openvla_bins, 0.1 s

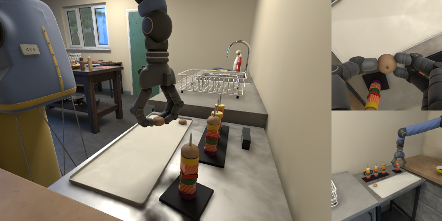R -23 38 521, -1 94 34, 78 -21 59, 29, tips 0 -28 158, 15 23 160, -15 24 160. Camera 340, 1 -94 -34

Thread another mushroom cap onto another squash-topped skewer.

144 121 134 128 118 125 24 128 128 128 128 127 128 128 127 128
